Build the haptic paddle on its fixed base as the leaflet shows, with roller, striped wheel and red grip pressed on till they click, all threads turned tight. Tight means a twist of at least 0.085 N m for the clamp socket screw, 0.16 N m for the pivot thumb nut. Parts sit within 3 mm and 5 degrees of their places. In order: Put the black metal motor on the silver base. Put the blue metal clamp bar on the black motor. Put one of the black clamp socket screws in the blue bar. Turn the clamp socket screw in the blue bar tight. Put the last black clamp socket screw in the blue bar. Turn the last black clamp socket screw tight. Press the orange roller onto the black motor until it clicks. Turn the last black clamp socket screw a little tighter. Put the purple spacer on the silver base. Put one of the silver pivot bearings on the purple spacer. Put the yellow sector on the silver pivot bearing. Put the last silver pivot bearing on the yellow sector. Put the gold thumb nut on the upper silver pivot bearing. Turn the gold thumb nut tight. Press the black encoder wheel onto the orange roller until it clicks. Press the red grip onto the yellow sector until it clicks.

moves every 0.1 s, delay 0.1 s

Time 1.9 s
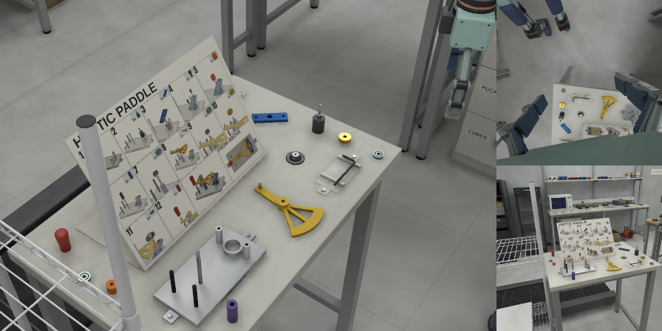C544 R597681482501600500476500403138e679585498

hold
B501501500
B502503499
B504506498
B507509496
B510512495
B512514495
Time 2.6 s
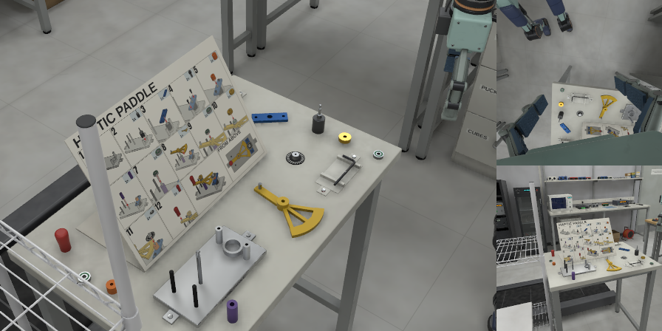C544 R595681481501600500475500403138e677585496

B514517494
B515520492
B517522491
B520524491
B522527490
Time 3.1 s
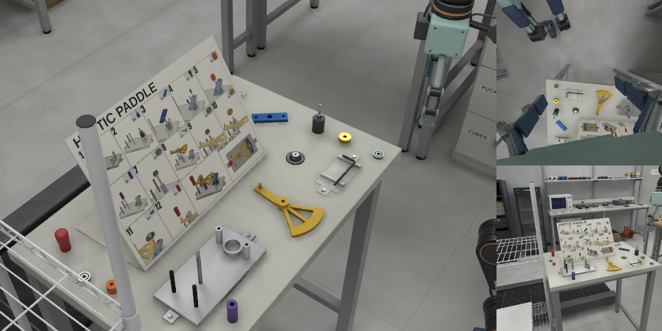C544 R584681477501600500473500404138e667585489

B523529489
B524531488
B526532488
B527534487
B528535487
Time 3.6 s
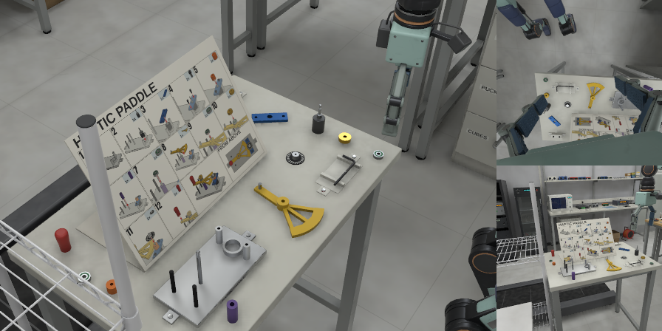C544 R567681470501600500469500405138e650585479

B529536486
B530537486
B531538486
B531538486
B531538485
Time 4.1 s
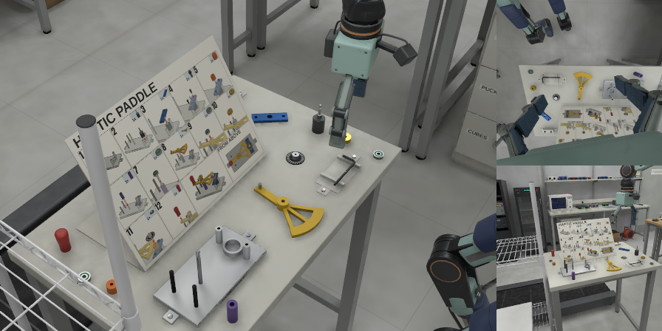C544 R544681463501600500464500407138e628585467

B531539485
B531538485
B531538485
B531538486
B530537486
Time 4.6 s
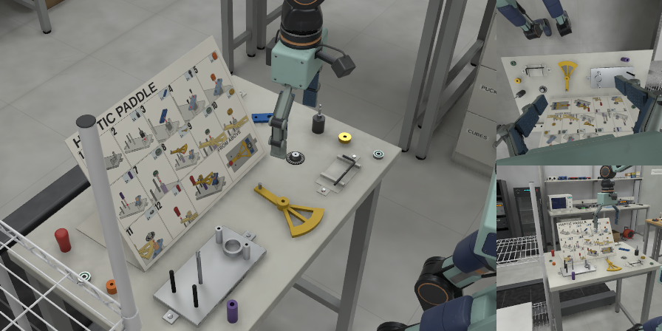C544 R521681457501600500458500409138e604585456

B528535486
B527534487
B527534487
B526533488
B525531488
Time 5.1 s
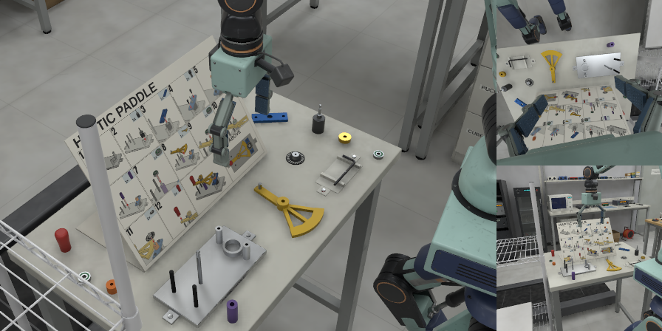C544 R499681452501600500454500411138e582585447

B523529489
B521526490
B520524491
B517521492
B515519493
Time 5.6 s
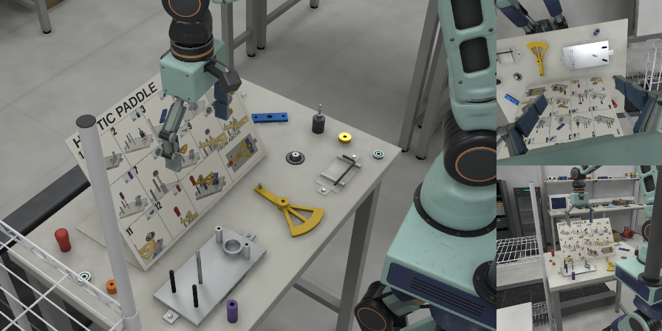C544 R481681449501600500450500413138e564585441

B513517493
B511514495
B509511496
B507508497
B504506498
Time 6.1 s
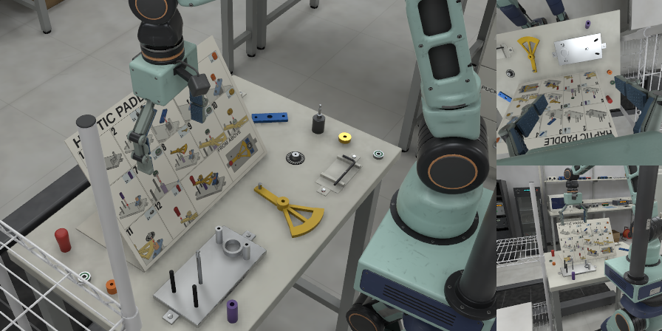C544 R471681448501600500448500415138e554585438

hold
hold
hold
hold
hold
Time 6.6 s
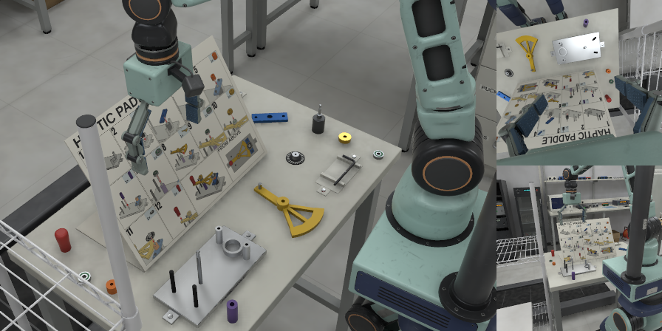C544 R470681447501600500448500415138e552585437

R510500512
R520501525500500500460
R527505535500500500460
R530511539500500500460
R531514540500500500460
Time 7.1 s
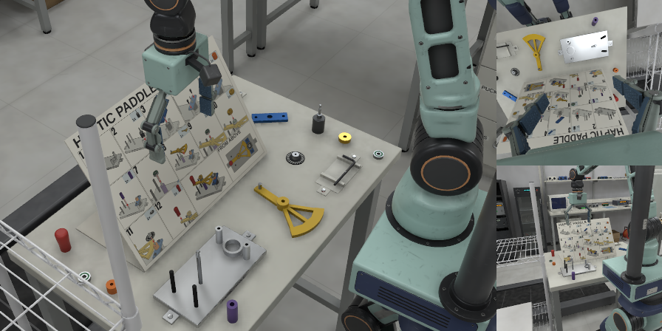C544 R477683457501600500448500415128e558584438

R533514541500500500460
R532515541500500500460
R531515540501500499468
R531516539501500499500
R532517540
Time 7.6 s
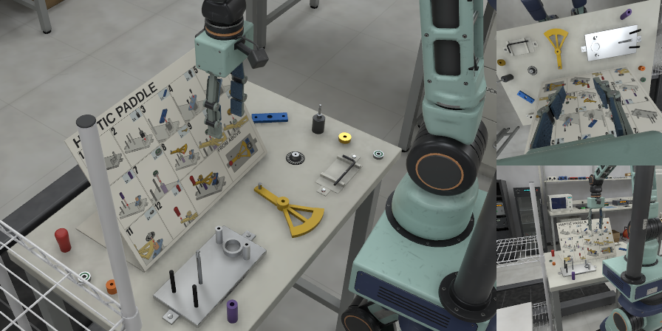C544 R495691478500600499448499415057e564583440

R531517540
R530517540
R532518540
R531518539
R531519540
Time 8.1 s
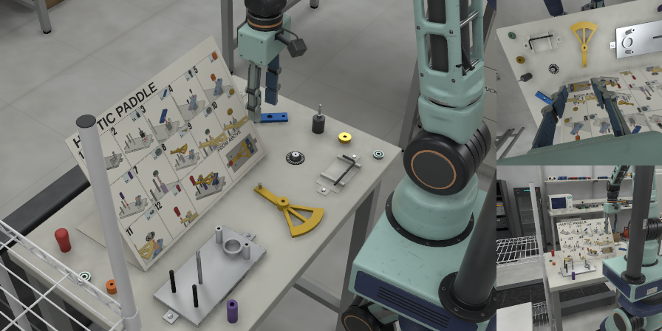C544 R513700500500600499448499415054e563584446

R531519540
R530519539
R531520539
R531521538
R530522538
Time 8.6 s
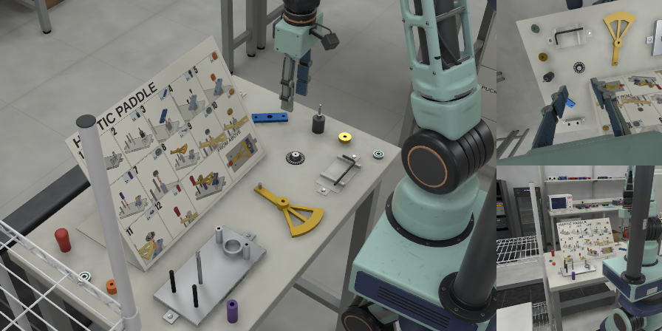C544 R530711521500600499448499415054e560587459

R529523537
R526524534
R520523526
R512519516
R506511507
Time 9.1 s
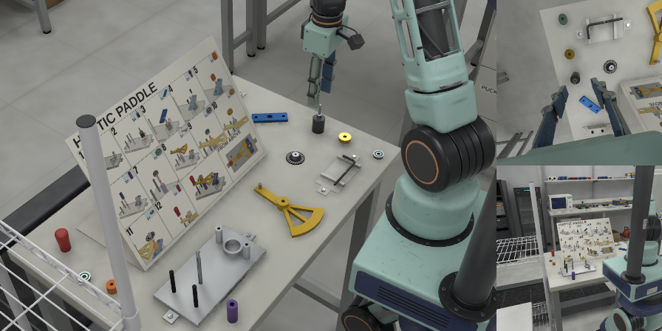C544 R545724539500600498448499415054e558595476

hold
hold
hold
R498512500
R498524500
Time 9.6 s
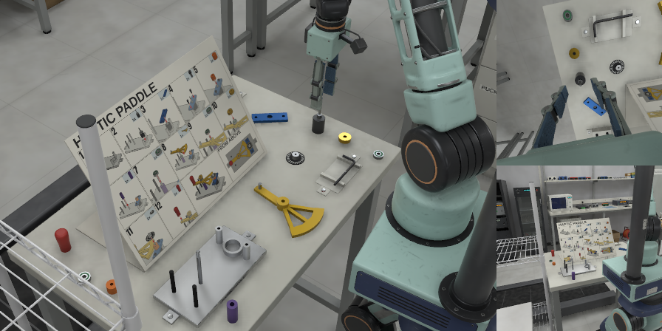C544 R546726541500600499448499415054e558597478

R498531500
R498531499
R499526499501500500500
R500517500
R500508500
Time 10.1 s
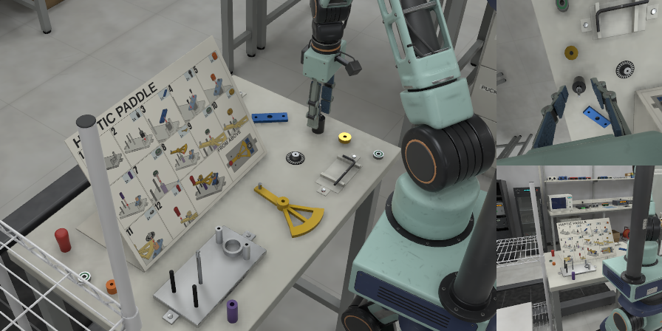C544 R545741541501600499448500415054e555603486

hold
hold
R500499501500500500460
R500500501500500500460
R500500500500500500460
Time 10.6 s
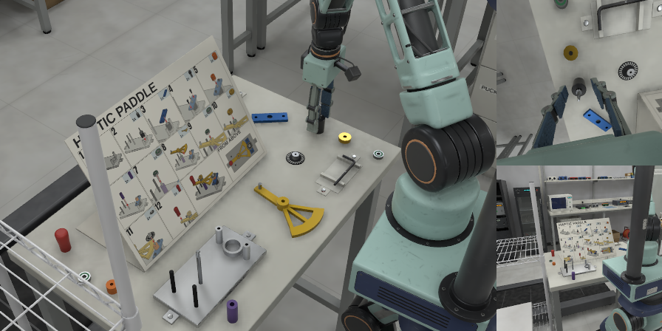C544 R545743541500600500448500415053e554604487

R500500500500500500460
R500500500500500500467
hold
hold
hold
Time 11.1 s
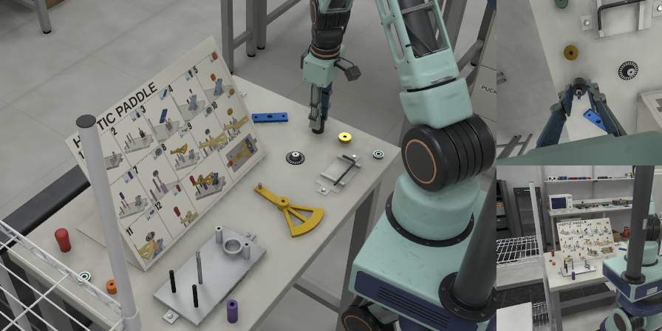C544 R545743541500600500448500415029e554605487

R500494500
R499488498
R493484486
R486483473
R480484462
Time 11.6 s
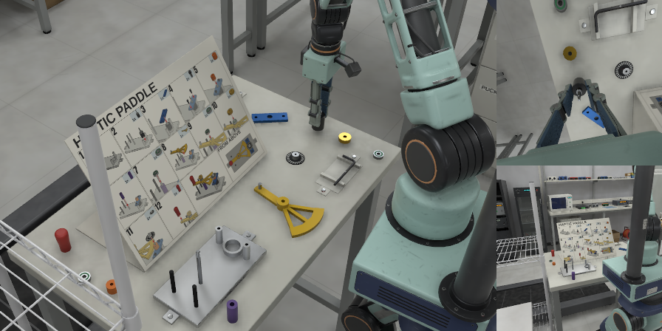C544 R544739539500600500448500415028e555602483

R478487457
R476489454
R477490454
R476491453
R476492454
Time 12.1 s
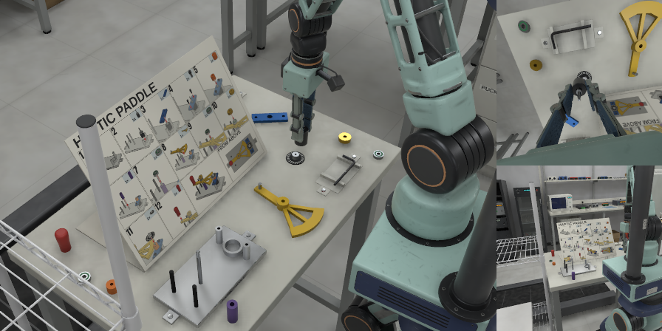C544 R532732516501600501448501415028e552592466

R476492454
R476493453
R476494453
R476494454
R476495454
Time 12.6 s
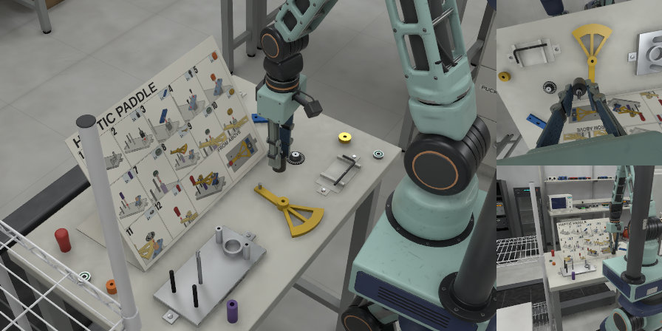C544 R518728490501600501448501415028e553587451

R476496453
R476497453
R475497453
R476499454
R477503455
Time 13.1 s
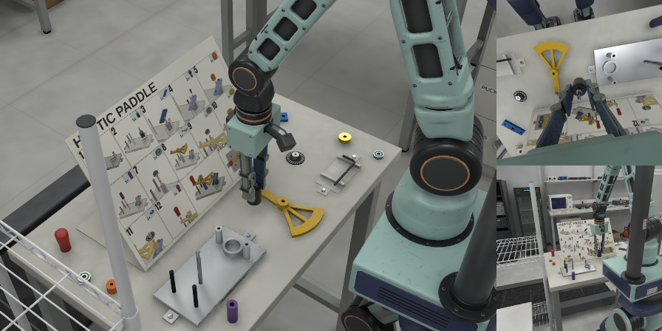C544 R505726465501600501448502415028e551586441

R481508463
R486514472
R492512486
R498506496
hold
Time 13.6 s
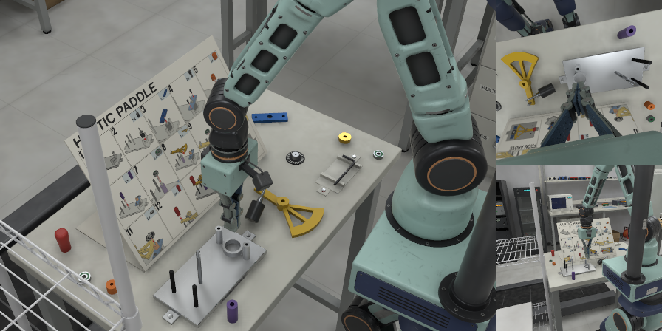C544 R495731448501600501448502415000e544589436

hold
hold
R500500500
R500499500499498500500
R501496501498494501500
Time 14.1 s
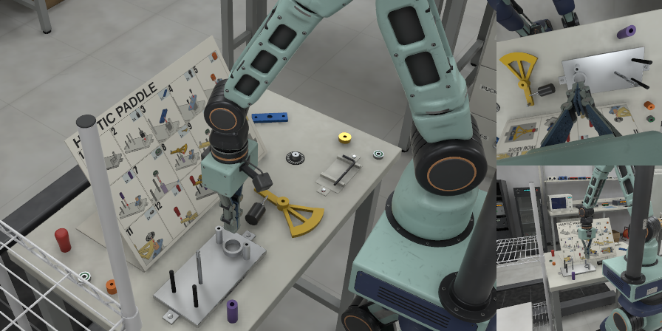C544 R495731448501600500448501415000e544589436

R501494504496490503500
R503494506494487504500
R504495508493484505540
R505496511493481506540
R506497513492478507540
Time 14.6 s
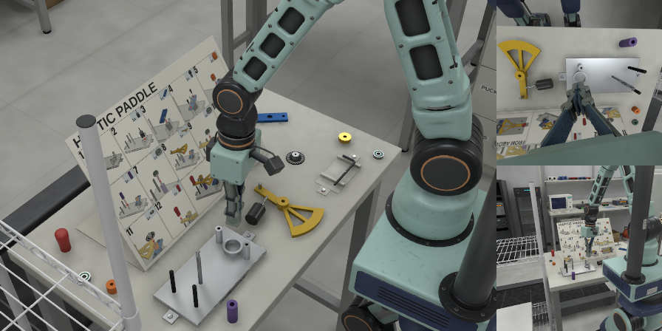C544 R497728450496600492467491406000e549587442

R506498514492477508539
R506499514492477510500
R507500514492477511500
R507501514493478512500
R507502514494478512500
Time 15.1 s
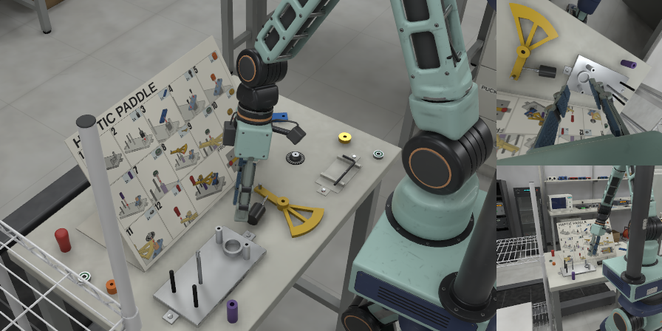C544 R500727457486595473511474404046e554588455

R507503514495478513500
R506504514494478514500
R506504513494479515500
R506505513495480516500
R507506513496481516500
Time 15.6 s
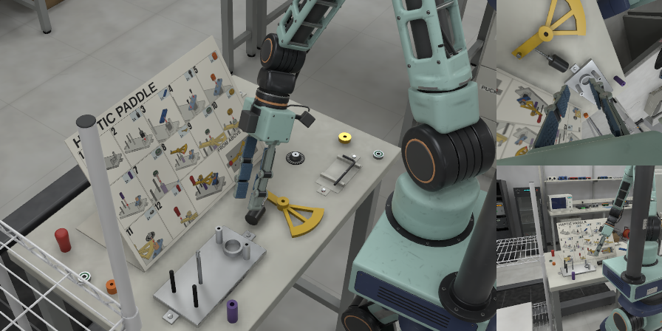C544 R504729465477586455554473420046e559593473

R506507513497481517500
R505508510497482517500
R505509509497484517500
R504511508498487515500
R503513506499492510500
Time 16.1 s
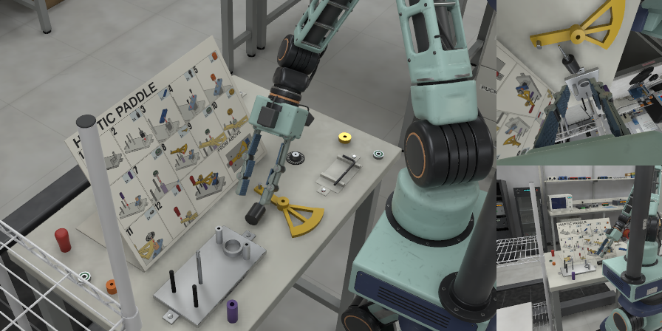C544 R507733471469574440584491446046e567605492

R502513503499495505500
hold
hold
hold
hold
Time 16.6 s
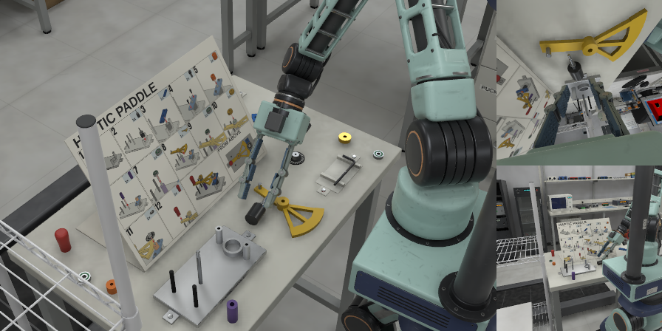C544 R508737473467569436589499453046e569612499

R500513500
R500524499500500501500
R500524500
R501519500e495514509
R500510500
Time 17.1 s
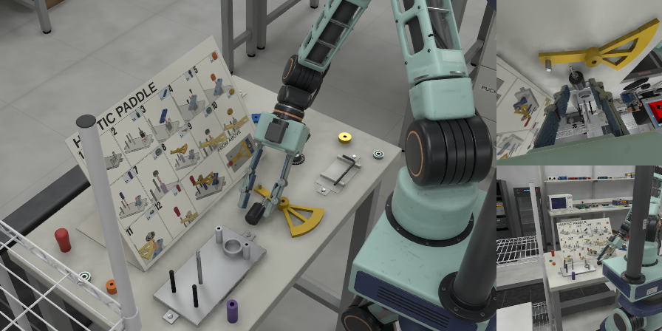C544 R508745472466569436588500453046e568618504

hold
R500500500
R500500500500500500460
R500500500500500500460
R500500500500501500460
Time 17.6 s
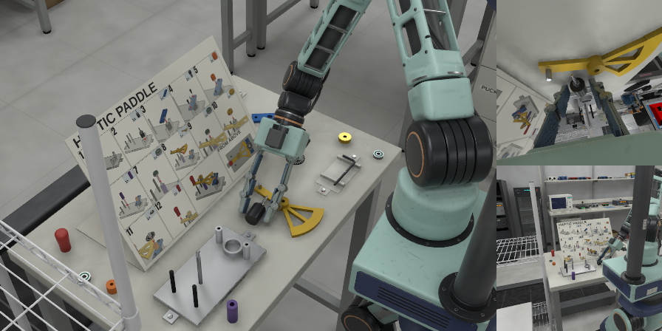C544 R508748472466569436588500453045e567620505

R500500500500501500461
hold
hold
hold
hold
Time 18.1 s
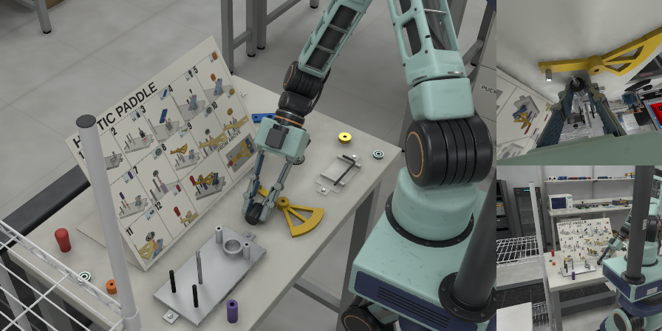C544 R508748472466569436588500453028e568620505

R500492499504500498500
R500485499509500495500
R499487498513499493500
R499493498515499492500
R499496498516500492500
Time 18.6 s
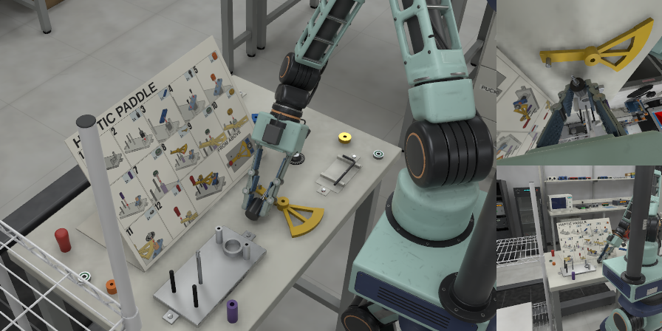C544 R508743472471578445588500453028e564610496

R499497497517500491500
R499498497517500491500
R499498498517500491500
R499498498517500491500
R499499497517500491500
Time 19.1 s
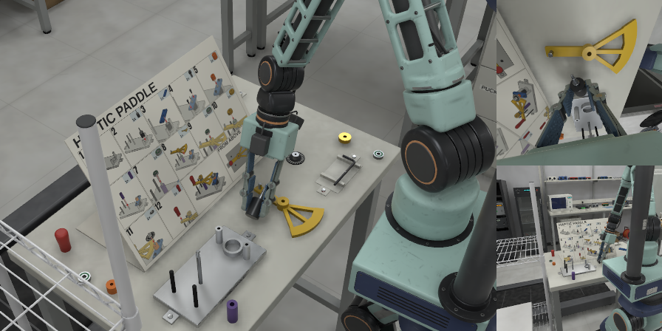C544 R507742471486595473588499453028e552596473

R499499497516500491500
R498499497517500491500e477496456
R499500497517500491500
R499501497517500491500e477503455
R499501497517500491500
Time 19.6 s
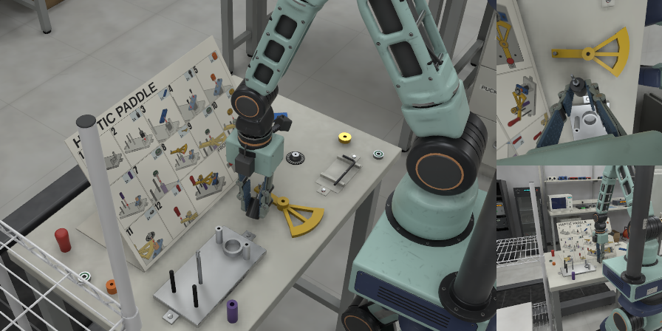C544 R507742469503600504588499452028e539593449

R499500497518500491500
R499501497517500491500
R500501497517500491500
R499502498518500491500
R499502497518500492500
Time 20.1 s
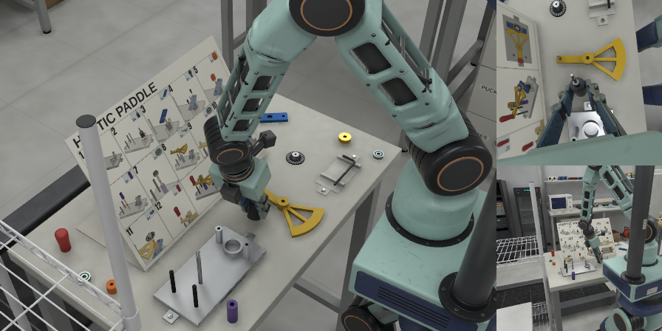C544 R506742468520591535588499452028e526599424

R500503497517500492500
R500505498516500492500
R500510498511499494500
R500513499506499496500
R501509500
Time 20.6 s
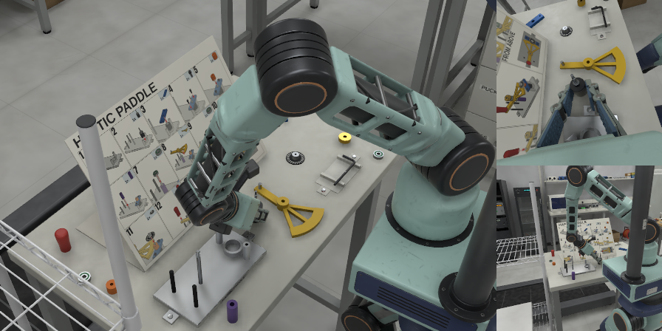C544 R506745467532573560588500452028e516614404

hold
R500503499
hold
hold
R500503499499500500517
hold
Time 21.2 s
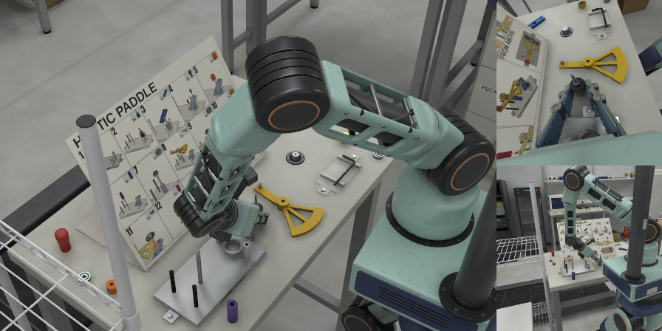C544 R506747467533571562588500453028e514617402

hold
hold
hold
hold
hold
hold
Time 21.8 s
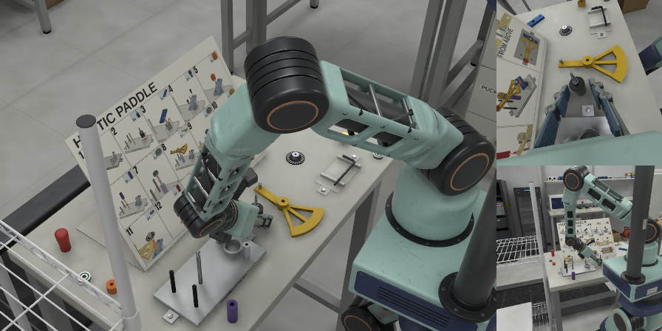C544 R506747467533572561588500453045e514618403

R500489500
R500477500
R500471500
R500472501500501501500
R500481501497504505500
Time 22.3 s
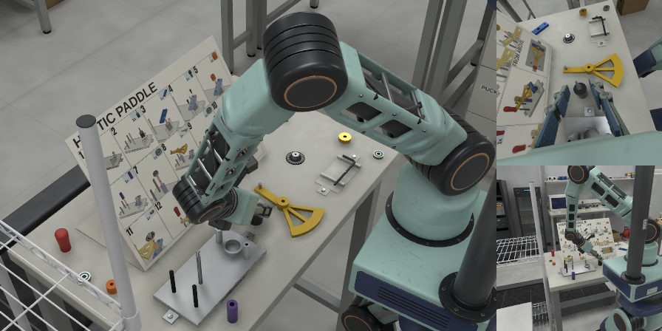C544 R506738467533572561588500453045e519611405

R500490500493507510508
R501494501489510513500
R500493501487512516500
R501492502486514516500
R501492502485515515500
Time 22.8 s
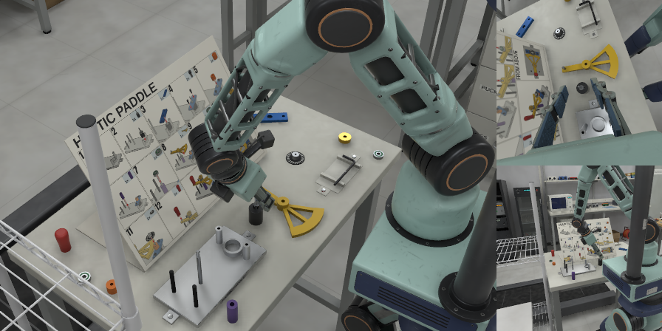C544 R506732467523588542578510438053e531597416

R501493502484515514500
R501493502485514513500
R501493502485514511500
R502493502485514510500
R501495503488511508500
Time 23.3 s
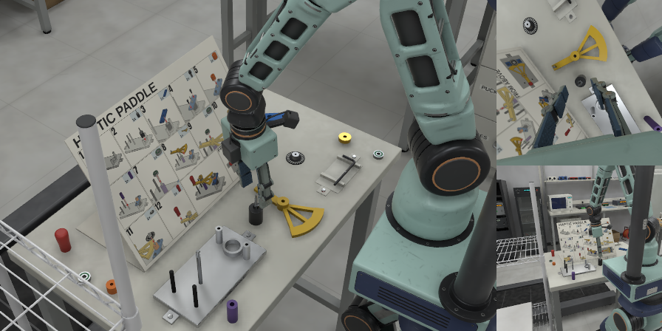C544 R507728468507599511554506416053e546588434

R501497503491508505500
hold
R500501501499501500500
hold
R500500500
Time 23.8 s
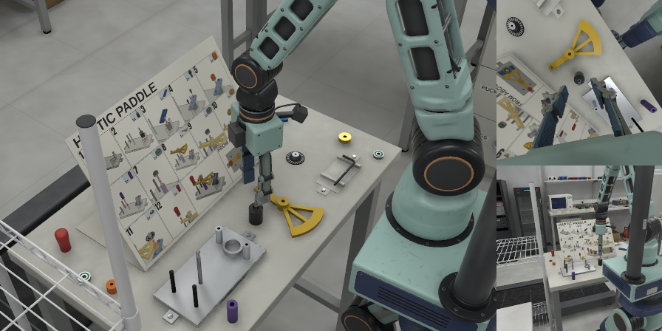C544 R507727469501600500546500411053e550586440

R500502500
R501512500
R501523500
R500529500
R500530500e473514508
